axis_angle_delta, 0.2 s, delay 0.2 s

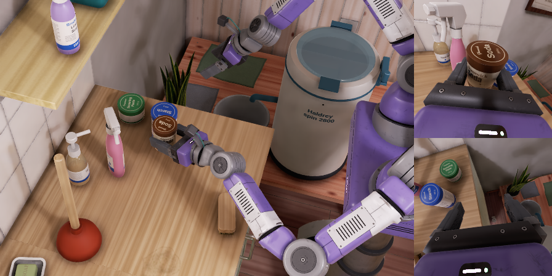R 589 -236 176, 64 -7 -77, -11 -99 0, 92. L 655 67 169, 87 -44 -24, -45 -89 0, 62. Camera 384 1017 1358, 10 -63 -77, -97 -22 5

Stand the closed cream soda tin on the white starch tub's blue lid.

right position: 0.0 0.0 0.1; rotation: -0.82 -0.04 0.57 0.1
left position: 2.6 -9.3 0.9; rotation: -0.19 -0.01 0.98 2.0; gripper: 5.0
